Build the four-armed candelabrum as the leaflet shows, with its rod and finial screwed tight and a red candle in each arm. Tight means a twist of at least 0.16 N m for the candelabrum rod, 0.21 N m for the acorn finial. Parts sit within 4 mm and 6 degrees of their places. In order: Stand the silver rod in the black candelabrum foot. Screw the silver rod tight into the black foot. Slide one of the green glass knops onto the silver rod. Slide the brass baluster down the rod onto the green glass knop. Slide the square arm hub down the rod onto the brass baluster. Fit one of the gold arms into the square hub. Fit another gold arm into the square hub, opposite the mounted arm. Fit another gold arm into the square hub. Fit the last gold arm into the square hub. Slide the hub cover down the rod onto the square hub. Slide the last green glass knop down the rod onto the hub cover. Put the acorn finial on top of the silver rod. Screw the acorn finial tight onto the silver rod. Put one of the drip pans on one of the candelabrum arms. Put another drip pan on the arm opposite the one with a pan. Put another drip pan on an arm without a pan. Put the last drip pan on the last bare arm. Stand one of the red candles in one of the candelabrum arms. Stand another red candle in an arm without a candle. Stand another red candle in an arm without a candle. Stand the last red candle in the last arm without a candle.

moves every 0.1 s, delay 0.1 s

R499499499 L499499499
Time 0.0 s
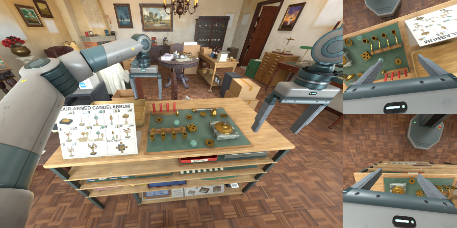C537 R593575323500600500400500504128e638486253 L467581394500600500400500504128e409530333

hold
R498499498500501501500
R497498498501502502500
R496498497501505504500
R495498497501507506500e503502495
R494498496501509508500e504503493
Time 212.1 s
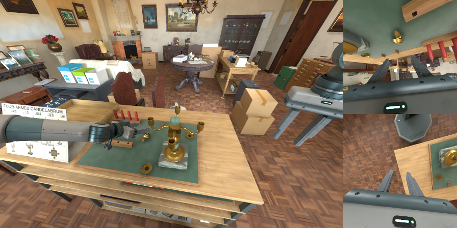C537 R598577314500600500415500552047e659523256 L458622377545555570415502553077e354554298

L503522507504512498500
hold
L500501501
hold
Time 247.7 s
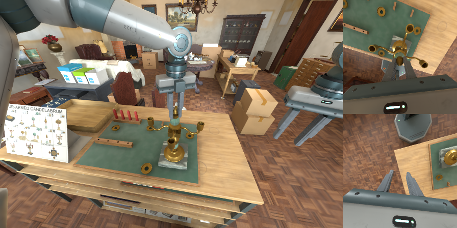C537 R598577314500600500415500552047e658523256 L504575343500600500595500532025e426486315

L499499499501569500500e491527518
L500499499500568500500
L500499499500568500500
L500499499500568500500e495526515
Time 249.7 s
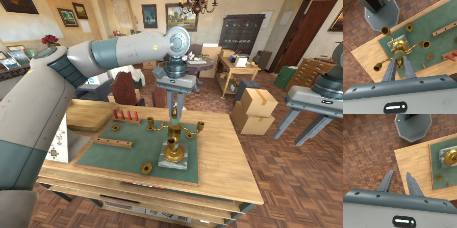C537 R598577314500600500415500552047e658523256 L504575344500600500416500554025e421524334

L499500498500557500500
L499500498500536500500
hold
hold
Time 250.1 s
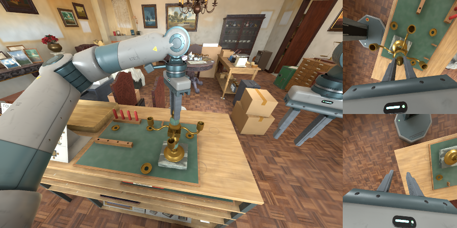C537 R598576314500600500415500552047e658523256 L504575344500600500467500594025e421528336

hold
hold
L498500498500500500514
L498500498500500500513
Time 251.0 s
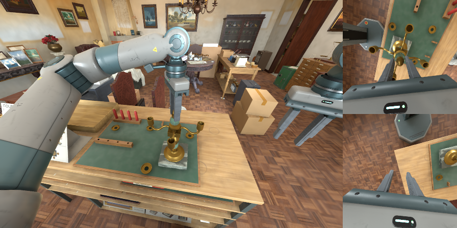C537 R598576314500600500415500552047e658523256 L504575344500600500470500596038e421529336

L499498499500437500500e498484495
L499498499500430500500
L499499499500428500500
L499499499500427500500e499482494
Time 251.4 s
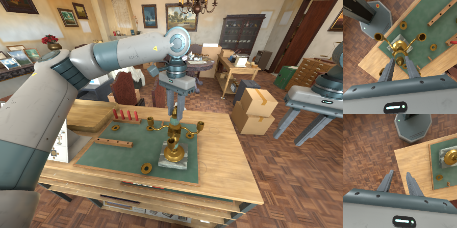C537 R598576314500600500415500552047e658523256 L504575344500600500422500562038e421524334

L499499499500427499500
L499499499500427499500
L498499499500427499500e498480492
L498499499500427500500
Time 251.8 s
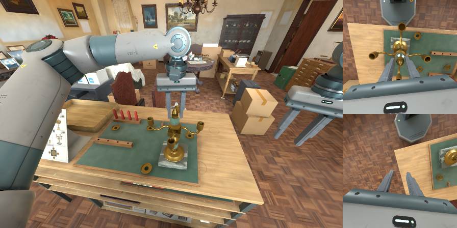C537 R598576314500600500415500552047e658523256 L504575344500600500401500484038e420518332

L499498499500427500500
L499499499500427500500e501478490
L499499499500427499500
L499499499500427499500
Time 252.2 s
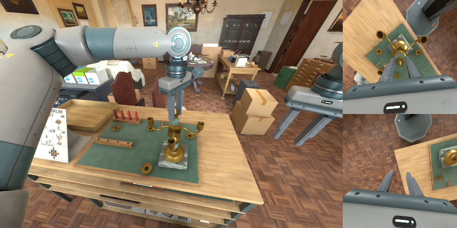C537 R598577314500600500415500552047e658523256 L504575344499600500446500416038e420511329

L499499498500427499500
L498499499500427500500e504476488
L499499499500428500500
L499499499500428500500
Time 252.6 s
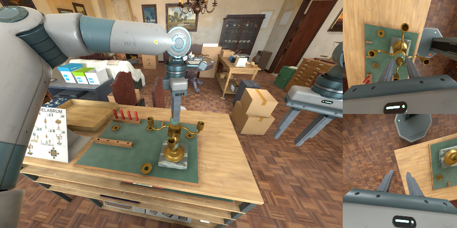C537 R598576314500600500415500552047e658523256 L504575344500600500526500404038e420504325

L499499498500427500500e508475485
L499499499500427499500
L499498499501427500500
L499498499500427500500e512473482
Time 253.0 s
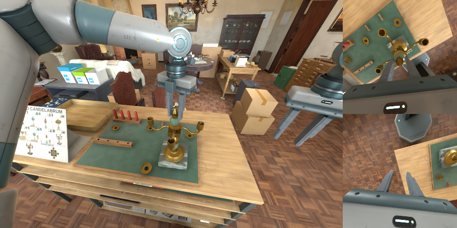C537 R598577314500600500415500552047e658523256 L504575344500600500589500455038e423495320

L499499499500427500500
L499499499500427500500
L498499499500427500500
L498499499500431500500
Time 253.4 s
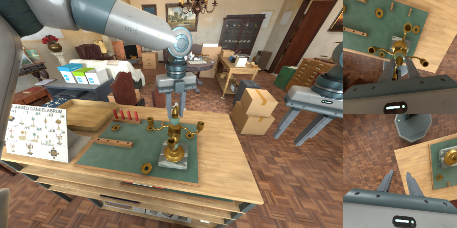C537 R598576314500600500415500552047e658523256 L504575344500600500593500536038e427486314

L498499499500447500500
L499499499500467500500
L499499499501484500500
hold
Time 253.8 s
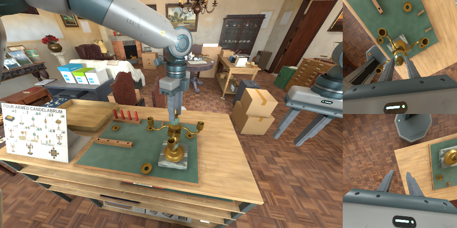C537 R598576314500600500415500552047e658523256 L504575344500600500552500586038e431479309

hold
L499499499500500500462
hold
hold
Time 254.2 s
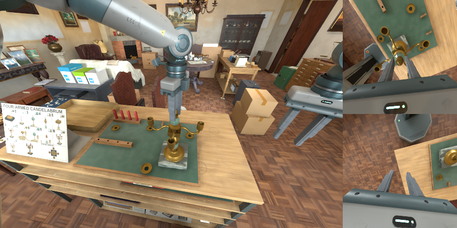C537 R597577314500600500415500552047e658523256 L504575344500600501547500588038e432478307

hold
L499499499500504500500
L499499499500522500500e495508508
L499499499500543500500
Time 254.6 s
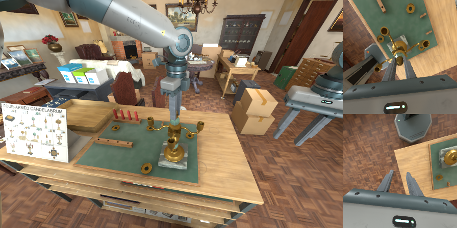C537 R598576314500600500415500552047e658523256 L504575344500600501549500587025e432478308

L499499499500559500500
L499499499500566500500
L499499499500568500500
L499500499500568500500e487528521
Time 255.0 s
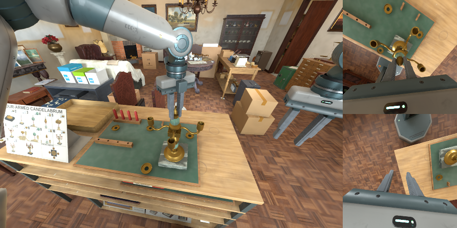C537 R598577314500600500415500552047e658523256 L504575344500600501592500540025e428484313

L499500499500568500500
L499500499500568500500
L499500499500568500500
L500500499500568500500e494527517
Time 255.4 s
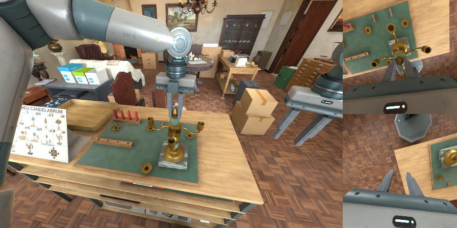C537 R598577314500600500415500552047e658523256 L504575344500600501593500464025e423493319

L500500499500569500500
L500500499500569500500
L500500499500569500500e498525514
L500500499500568500500
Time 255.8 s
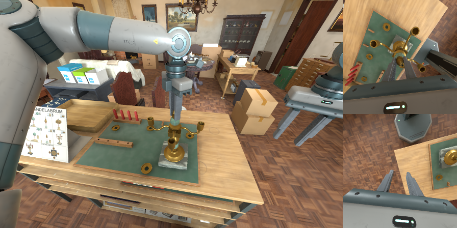C537 R598577314500600500415500552047e658523256 L504575344500600500540500408025e421501324

L500500499500568500500
L500500499500568500500
L500500498500569500500e501522511
L500500498500569500500
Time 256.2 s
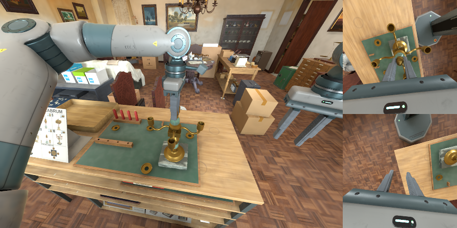C537 R598577314500600500415500552047e658523256 L504575344500600500464500407025e420509328

L500500498501569500500
L500500498501568500500
L500500498501568500500e503520508
L500500498500569500500
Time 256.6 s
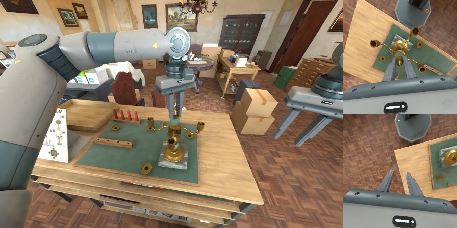C537 R598577314500600500415500552047e658523256 L504575344500600500409500459025e420516331

L500500498500569500500
L499500498500569500500
L499500498500569500500e503519507
L499500498500569500500
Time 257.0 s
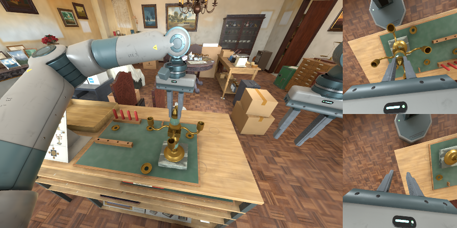C537 R598576314500600500415500552047e658523256 L504575344500600500407500536025e420522334

L499500498501568500500
L499500498501565500500e504515505
L499500498500547500500
hold
